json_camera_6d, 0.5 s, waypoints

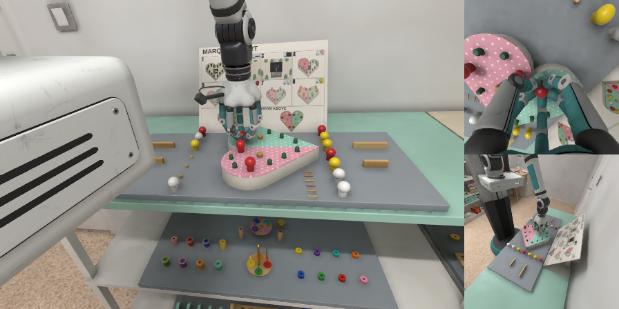R 27 -54 654, 8 85 52, 54 -48 70, 17, tips 0 -16 145, 16 -5 145, 10 13 145, -9 14 145, -16 -5 145. Base. Camera 1179, -8 -85 -52
{"arm": {"position": [0.027, -0.054, 0.654], "rotation": [-0.840, -0.224, 0.494, 0.536, -0.478, 0.696], "gripper": 0.017, "thumb": [0.000, -0.016, 0.145], "index": [0.016, -0.005, 0.145], "middle": [0.010, 0.013, 0.145], "ring": [-0.009, 0.014, 0.145], "little": [-0.016, -0.005, 0.145]}, "base": [0.000, 0.000, 0.000]}

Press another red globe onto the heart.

{"arm": {"position": [0.026, -0.050, 0.655], "rotation": [-0.840, -0.224, 0.493, 0.536, -0.480, 0.695], "gripper": 0.016, "thumb": [0.000, 0.009, 0.127], "index": [-0.019, 0.007, 0.116], "middle": [-0.011, -0.015, 0.116], "ring": [0.011, -0.016, 0.116], "little": [0.019, 0.006, 0.116]}, "base": [0.000, 0.000, 0.000]}
